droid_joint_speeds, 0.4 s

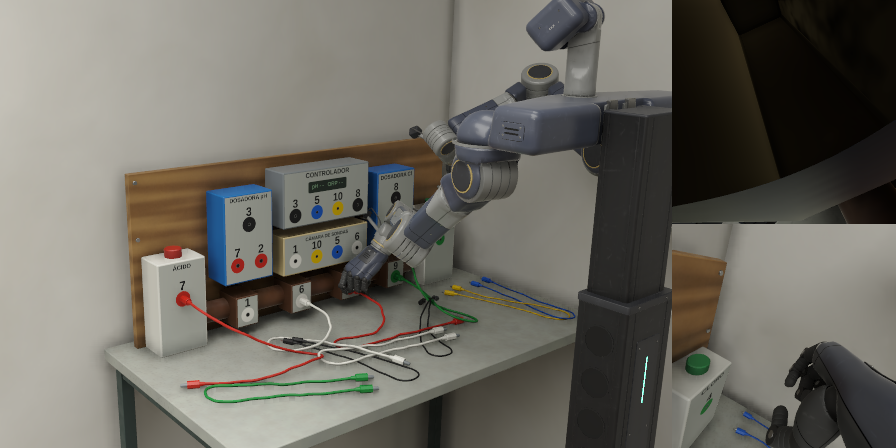R joints 12 112 -112 92 77 -115 158, 503 -182 320, 30 -29 -91, 8 -94 33, 13, tips 17 27 106, 17 67 107, 6 43 74, -10 40 66, -21 39 59. L joints -11 53 -45 38 2 -92 137, 612 82 43, 29 -10 -95, 2 -99 11, 1, tips 13 -38 105, 18 -62 108, 6 -45 63, -10 -43 56, -22 -42 51. Torso joints 644. Base. Camera -932 1379 769, 75 -60 -26, -62 -78 1

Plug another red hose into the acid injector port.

[0.00, 0.00, 0.00, -0.01, 0.00, 0.00, -0.01, 0.86, 0.000, 0.000, 0.000, 0.000, 0.000, 0.000, 0.000, 0.000, 0.000, 0.000, 0.000, 0.000, 0.000, 0.000, 0.000, -0.06, 0.08, 0.04, -0.17, 0.03, 0.07, 0.00, 1.00, 0.000, 0.000, 0.000, 0.000, 0.000, 0.000, 0.000, 0.000, 0.000, 0.000, 0.000, 0.000, 0.000, 0.000, 0.000, 0.000, 0.000, 0.000, 0.000]
